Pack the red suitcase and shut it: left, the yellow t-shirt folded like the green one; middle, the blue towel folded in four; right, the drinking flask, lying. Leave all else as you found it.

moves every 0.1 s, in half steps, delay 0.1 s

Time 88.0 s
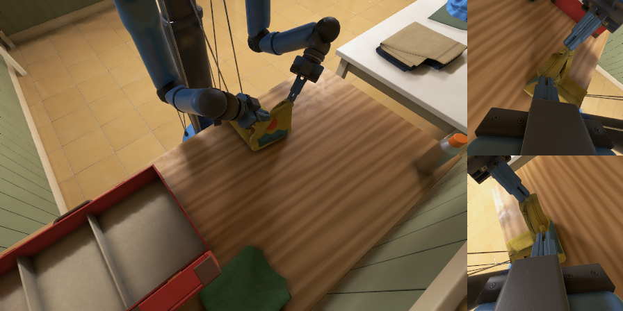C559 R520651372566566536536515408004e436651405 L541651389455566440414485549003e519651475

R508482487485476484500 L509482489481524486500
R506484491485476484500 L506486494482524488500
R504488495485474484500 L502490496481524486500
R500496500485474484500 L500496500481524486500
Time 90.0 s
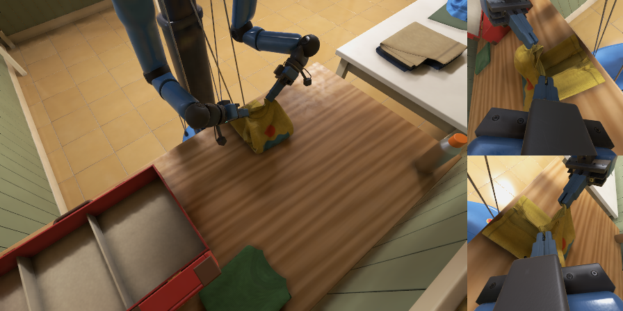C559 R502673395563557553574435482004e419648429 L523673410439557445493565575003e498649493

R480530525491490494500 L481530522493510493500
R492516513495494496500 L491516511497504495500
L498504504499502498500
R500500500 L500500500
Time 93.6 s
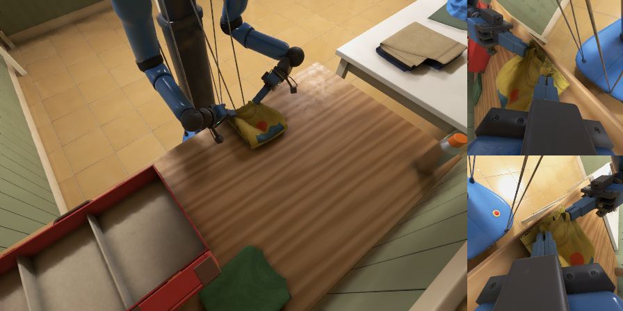C559 R491688408556557560566426508004e413644438 L513688423433557453518574565003e490646499

R498494497498500501500 L501492502
hold
hold
hold
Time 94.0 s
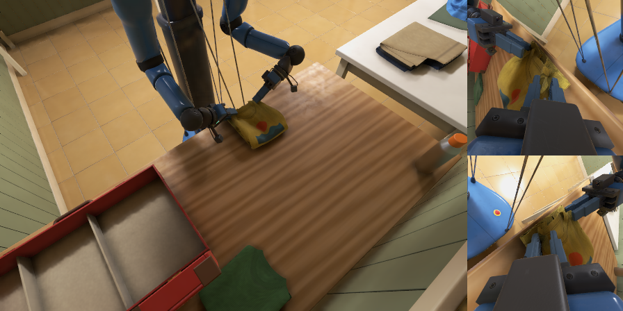C559 R491687407556557560567426509021e413645438 L513687423433557453518574565020e489646499

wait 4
R487498492498502501500 L512498511501500497500
R475496480496502505500 L524498522503498493500
R468494473493502507500 L532496527505496489500
R467492472488504508525 L530494528507496488526
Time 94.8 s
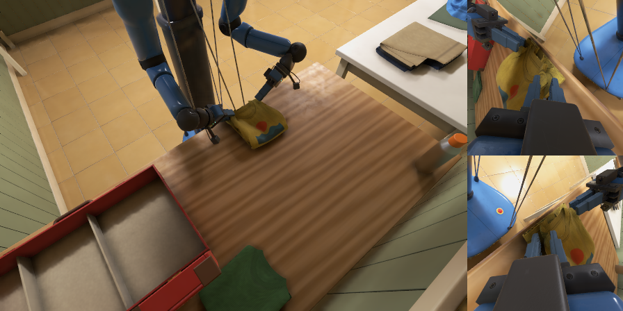C559 R487687405555560558569428509021e415644440 L517687426435560453520573566020e488646497

R478490481482500509500 L521490517507500481500
R492486491475496509500 L511486505507504474500
R498482494472496509500 L506482498506504472500
R500480493472496512500 L506480498505504471500
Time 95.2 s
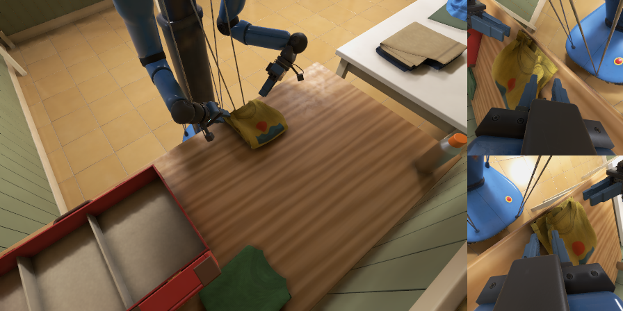C559 R483683401550574546574436522041e413643443 L521684429448574457533564569044e486645499

R500482493472494512500 L504480499506506470500
R500482493472494512500 L504482499507506471500
R501486494473494510500 L506486498507506471500
R501490494473490510500 L503490498508506473500
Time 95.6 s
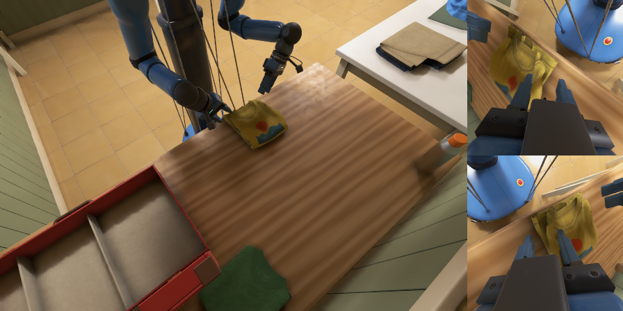C559 R483680399542585532577448537046e407642440 L522680429462585463548553571046e487644504

R505494497474488512500 L499494496508508476500
R510494501476488511500 L497496492508508476500
R512496504476488511500 L494496487510508475500
R514496507474486512500 L490496485511508476500
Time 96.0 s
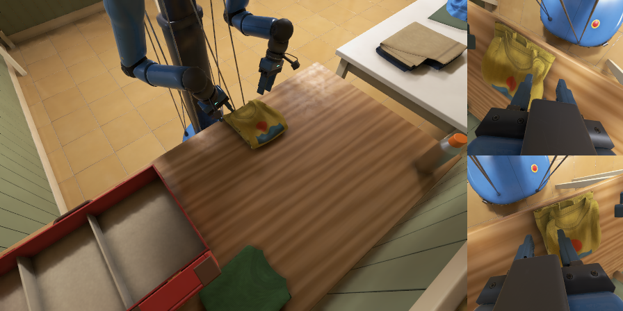C559 R485678399531594516577466554046e400643428 L522679427480594471562535570046e497644512

R518496509476486514500 L489496483511508476500
R521498510477488513500 L486498483511508476500
R518500509482490509500 L489498483507508481500
R513498508487492506500 L492498488506506487500
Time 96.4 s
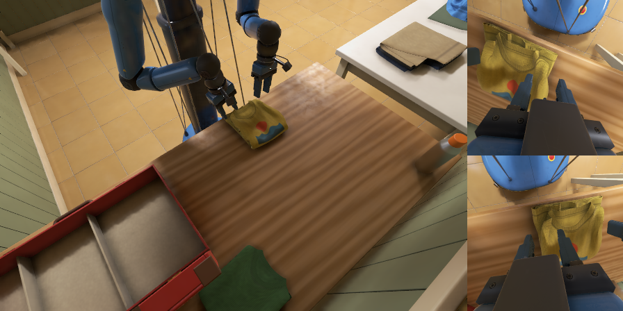C559 R488678401522598503574482565046e401645418 L519678424494597479570519568046e507646511

R506498506492496503500 L495498496503502493500
L497500499
hold
hold
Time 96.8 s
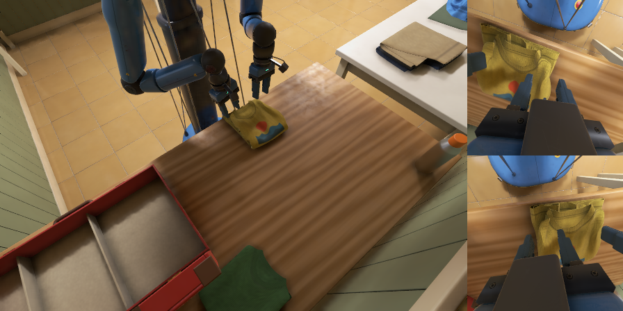C559 R490678402519598499573486567046e404647414 L519678423498598480572515567046e511646510

R504506495501500502500 L499506496502500499500
R509512492501500504500 L502512492504502499500
R512520490502500506500 L502520489506502501500
R511528488502500506500 L501526487506500501500
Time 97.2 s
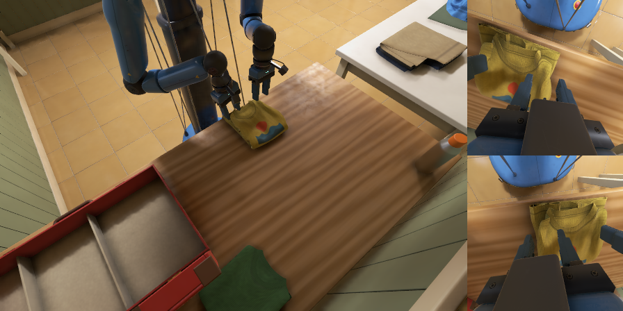C559 R491680401517598499573488567046e405647414 L519680422498598482573513567046e511647508

R506530491502498506500 L499530491506500501500
R504530495 L499532496504502499500
R502532499501500502500 L501532497
R501534502 L499532498
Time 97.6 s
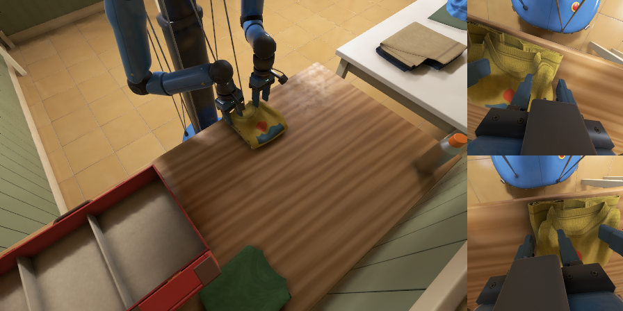C559 R493687399514599501573489568046e409648414 L519687420498599486573511567046e511648505

R501528502 L500528500
R500520500 L500520500
hold
R500502500 L500502500
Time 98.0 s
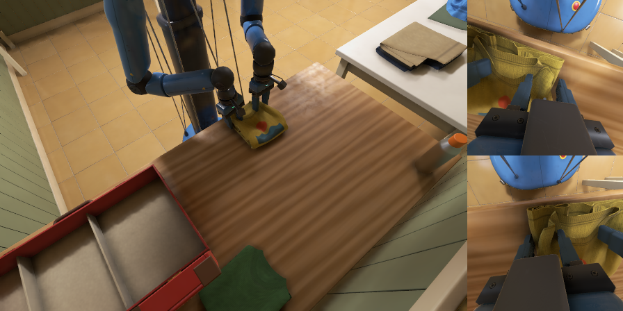C559 R493692399513599501573490568046e408648415 L519692420498599486573511567046e511648506

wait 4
R500500500 L500500500
R500504500 L500502500
R500506500 L500504500
R501506502 L500504500
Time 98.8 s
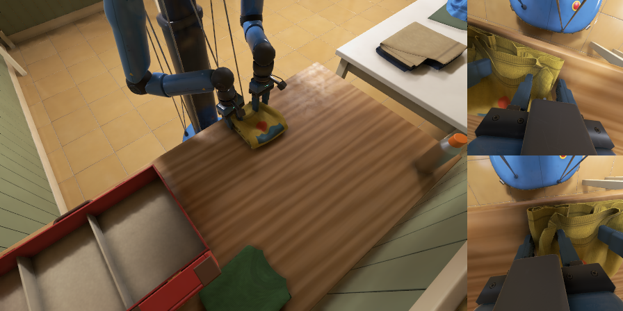C559 R493693399514599501573489568046e407648415 L519693420498599486573511567046e511648506

R501506502 L500504500
R500506500 L500504500
R500506500 L499504498
L499504498
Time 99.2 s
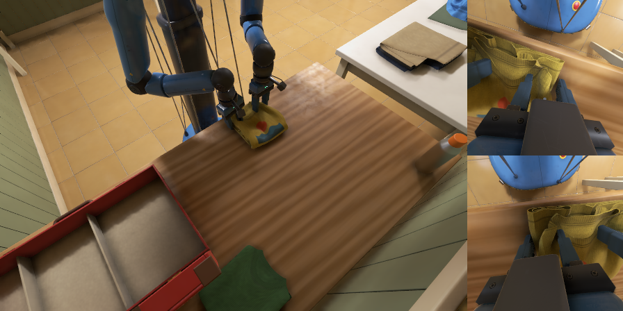C559 R493694399514599501573489568046e407648415 L519694420498599486573511567046e511647506

L500504500
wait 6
R500506500500500500492 L499504498501500502492
R501506502 L498504497
R505504504500500500490 L495504496500500500484
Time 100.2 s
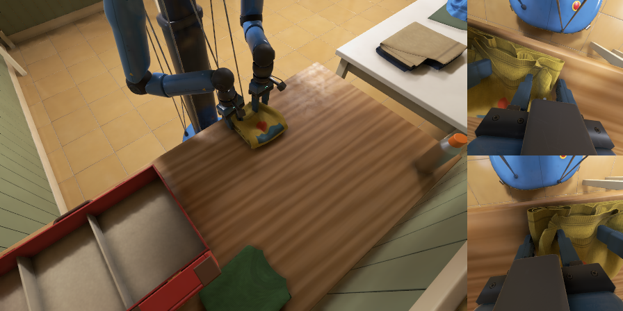C559 R493694399513599501573490568046e408648414 L519694420498599486573511567046e511648506

R506504506 L494504494
R506504506 L495504496500498500490
R505504504498500501490 L495504496
R505506504498500501490 L498504497502500499491
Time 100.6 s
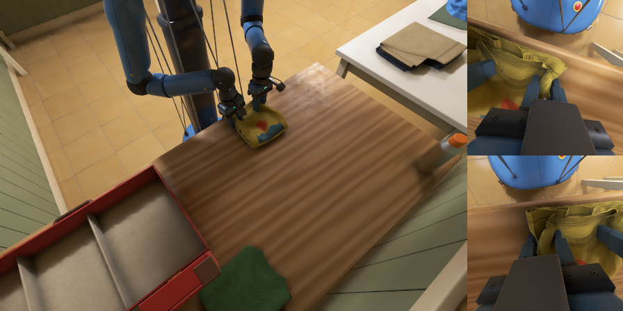C559 R494694400514599501573489568029e408648414 L517694418498599486573511568023e512648505

R502506503501500502490 L498504497
R504506502501500502490 L496506498502500499494
R504506502498500501492 L495506496
R504506502498500501492 L495506496500500500495
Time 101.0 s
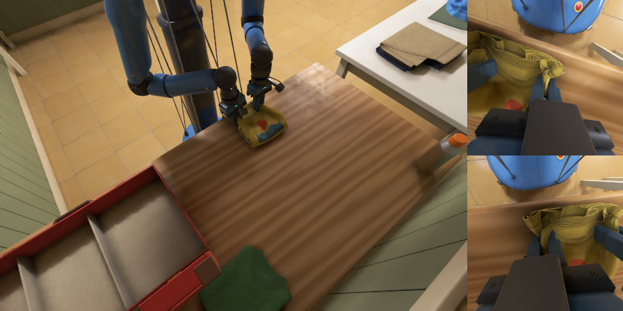C559 R495693401514599501573489568016e409648413 L516693418498599486573511567010e512648505

R502506503498500501495 L495504496500500500495
R502506503500500500495
R503506501 L499506498
hold
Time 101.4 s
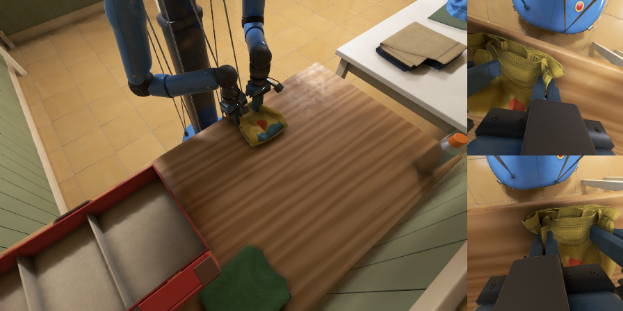C559 R496693402514599501573489568008e410648413 L516693417498599486573511567008e513648504

R500504500
L500504500
hold
hold
R500506500
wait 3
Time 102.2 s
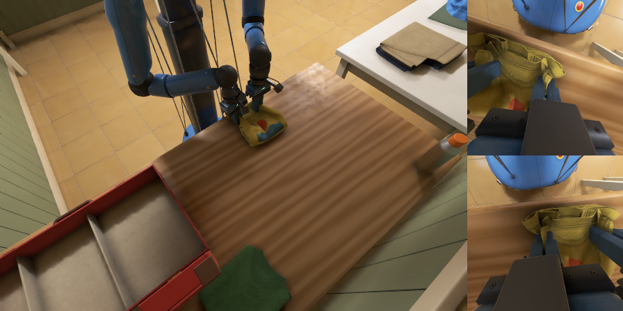C559 R496693402514599501573489568008e410648413 L515693417498599486573511567008e513648504

R502496499 L502498499
R503488498 L503488498
R506478494499502503500 L504478495503500501500
R506468491 L506468491
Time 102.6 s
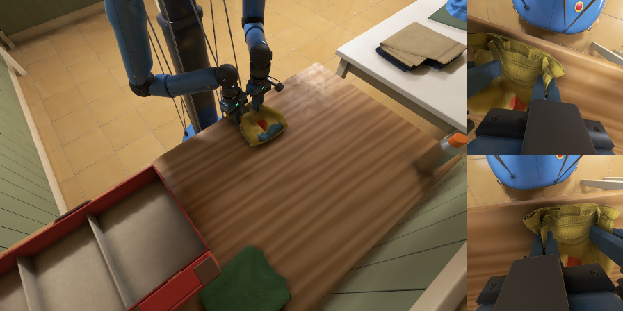C559 R497690401513599501573490567008e412649413 L516691416498599487573511567008e513649502

R508464490500500500500 L509464489499500503500
R512466490502500496500 L509466489498500504500
R513466487502500496500 L510468486498500504500
R512468485502500496500 L512468485498500504500
